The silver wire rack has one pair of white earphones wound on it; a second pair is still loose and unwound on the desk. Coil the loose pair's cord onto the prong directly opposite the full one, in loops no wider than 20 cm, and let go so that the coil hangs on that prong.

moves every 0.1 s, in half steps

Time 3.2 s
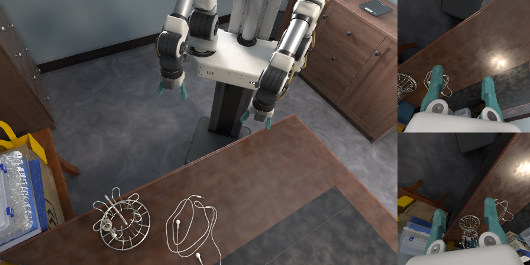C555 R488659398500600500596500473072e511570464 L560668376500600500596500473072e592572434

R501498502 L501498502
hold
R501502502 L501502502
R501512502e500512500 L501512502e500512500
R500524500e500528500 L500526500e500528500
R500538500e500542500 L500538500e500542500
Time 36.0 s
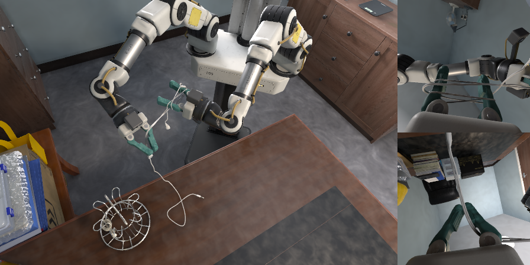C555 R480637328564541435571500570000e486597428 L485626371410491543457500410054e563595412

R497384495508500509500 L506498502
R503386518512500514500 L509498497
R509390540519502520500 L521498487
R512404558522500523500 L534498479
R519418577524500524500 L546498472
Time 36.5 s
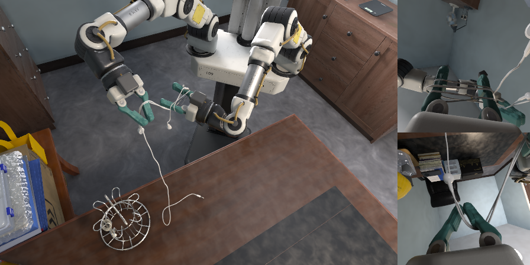C555 R480609333557557442571500570000e492591431 L488626368410491543457500410054e564596411

R525436589524500524500 L548498473
R542460596521500521500e545436572 L535498481
R558482599516498515500 L521498492
R561508602510498509500
R555528602
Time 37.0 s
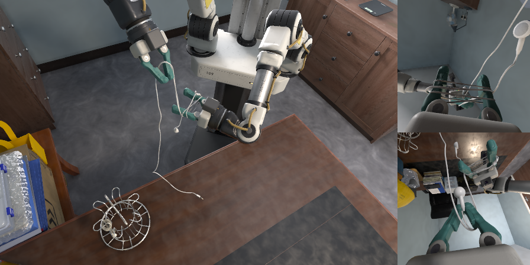C555 R491601357547573451572501569000e504575451 L495626363410491543457500410054e567596408

R548552596 L502500501
R543570586 L498500501
R536578576 L483500507
R528578565 L468498517
R520572544 L451498525
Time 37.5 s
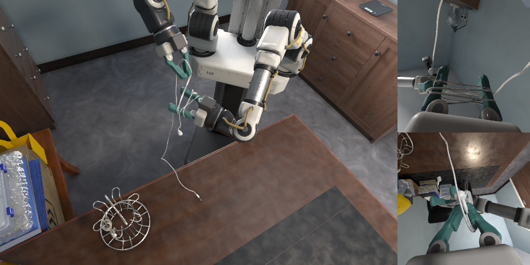C555 R500618377546574451572501569000e513570472 L492626365410491543457500410053e566596409

R514560523502498501522 L444498527
R510538509 L461500518
hold
hold
L501496498
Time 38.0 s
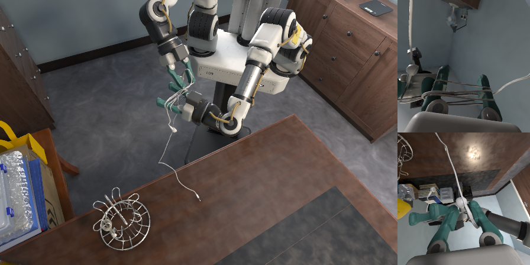C555 R501627379546574451573501569019e513570472 L484627369410491543457500410053e563596411

R512500508502496499500
R510498507502496499506
R510494516
R511486526502496499514
R511480545
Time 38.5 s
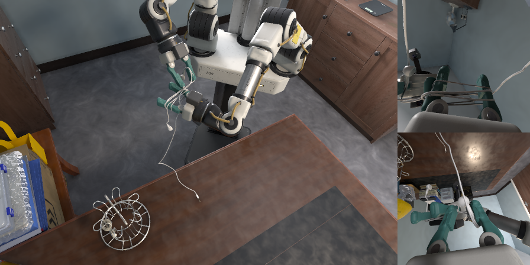C555 R501626380546574451573500568034e514570474 L484626369410491542458500409053e563596411

R504478557500494500514
R483498557498498499500
R468528549499498498508
R460556523496498493500
R457572497491498489507
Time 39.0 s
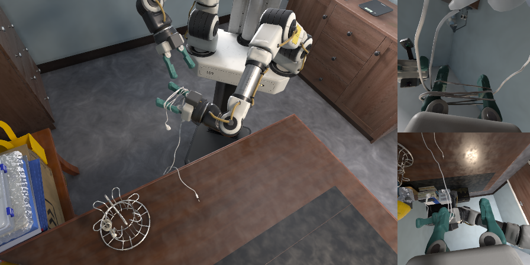C555 R496629392549572451571500570056e515570479 L484626369410491543457500410054e563597410

R458582479486500485500
R461584471484500485506
R459584469484502485500
R460580467483502487503
R468564474486502490500
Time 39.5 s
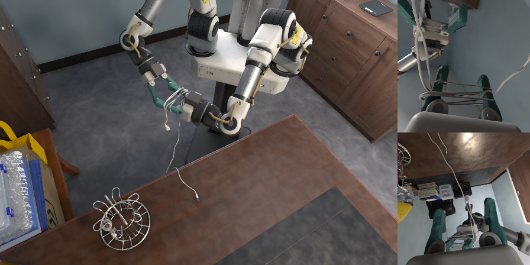C555 R485651385558558442571499570072e503573456 L484626369410491543457500410054e563597411

R480542483490502493500
R493518494
R500502500498500499500
R504498501
hold
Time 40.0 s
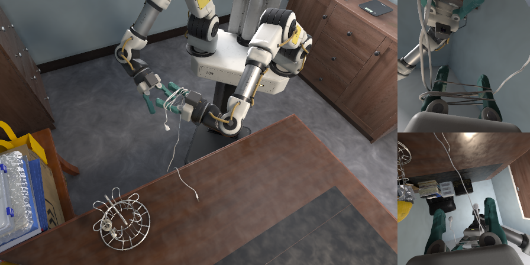C555 R482657383560553440571500570072e498576450 L484626369410491543457500410054e563597411

hold
hold
hold
hold
hold
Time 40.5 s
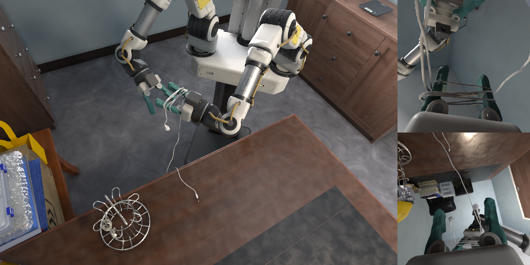C555 R482657382560553440571500570072e498576450 L484626369410491543457500410054e563597411

hold
R515510486498500499500
R529524467499500498500
R541538448497500497500
R550544440497500497500
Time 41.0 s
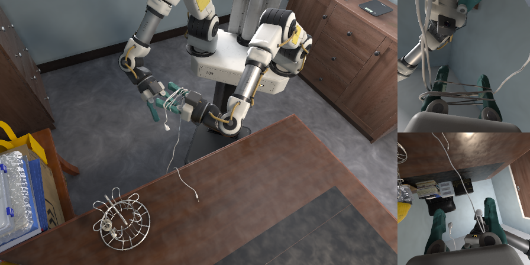C555 R487662376561551439571500570072e497579445 L484626369410491543457500410054e563597411

R558544446
R565536459498502499500
R561526470
R552520480
R530510490
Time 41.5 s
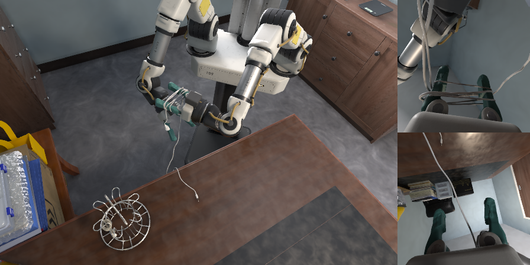C555 R501671365561550438571500570072e498583437 L484626369410491543457500410054e563597411

R511502497
L501498502
R501498502500500500460
R501498502500500500460
R502498501500500500460
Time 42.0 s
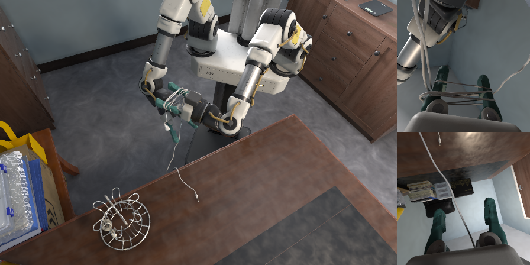C555 R502671365561550438571500570072e499583437 L484626369410491543457500410054e563597411

hold
R504498501500500500460
R503498503500500500460
R503498503500500500468
hold
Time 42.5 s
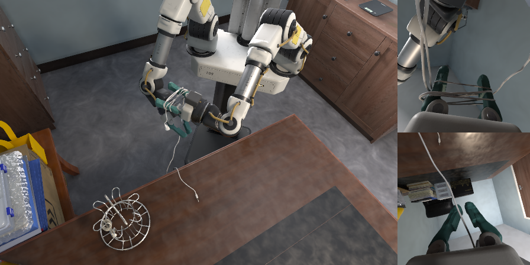C555 R502671365561550438571500570000e499583437 L484626369410491543457500410054e563597411

R495498496
R464494473493500496500
R435490445488500490500
R432478421489500488500
R447464407492500491500
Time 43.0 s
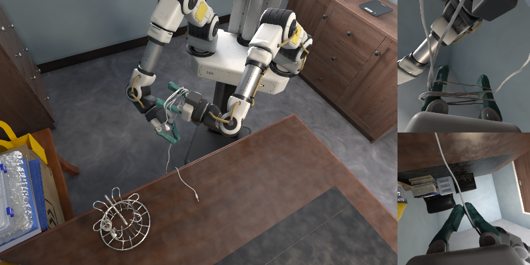C555 R492669355564543436571500570000e493590431 L484626369410491543457500410054e563597411

R462448405 L508498509
R466436410 L511496518
R469424417 L513496521
R470416426 L509498519
R474404434 L508498515
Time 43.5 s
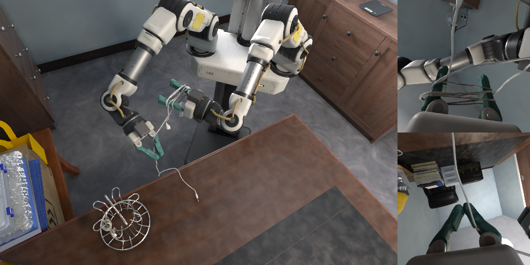C555 R482653332565541436571499571000e490599424 L485626372410491542457500410054e564594413

R479398446 L507498512
R484390462 L506498508
R490386476499502502500 L505498506
R497382495505502506500
R503384511511502512500 L506498500
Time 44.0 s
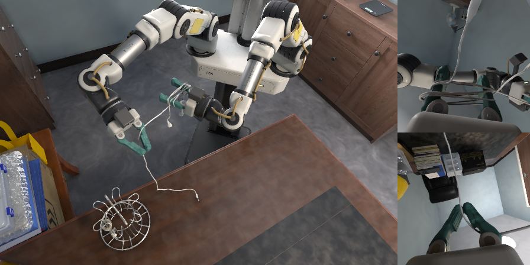C555 R477626323563544436571500570000e489602422 L486626373410491543457500410054e564593414

R509390532516500517500 L513498491
R512398550519500520500 L521498479e495512488
R518408566521500521500 L533498468
R521420582521500521500 L541498462
R532440593519500520500 L540498466
